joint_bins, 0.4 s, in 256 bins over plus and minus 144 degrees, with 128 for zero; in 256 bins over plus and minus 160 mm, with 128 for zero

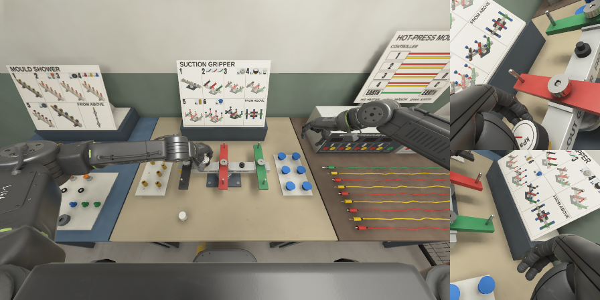R joints 75 77 -81 103 97 -50 -18, 508 -328 222, 0 0 -100, 77 64 0, 40, tips 13 13 105, 20 65 106, 5 65 105, -9 34 55, -18 33 50. L joints 73 45 -97 118 39 -56 58, 471 81 129, -1 1 -100, -87 50 1, 35, tips 13 -17 104, 20 -63 105, 5 -65 104, -9 -34 53, -18 -33 48. Torso joints 805. Base. Head 0 52. Camera 128 -1 648, 61 0 -79, 0 -100 0

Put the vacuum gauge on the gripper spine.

128 128 128 128 128 128 128 126 128 128 128 128 128 128 128 128 128 128 128 128 128 128 128 134 126 124 115 175 135 60 62 128 130 129 128 127 128 128 127 129 128 128 126 128 128 127 129 128 128 128 128 128
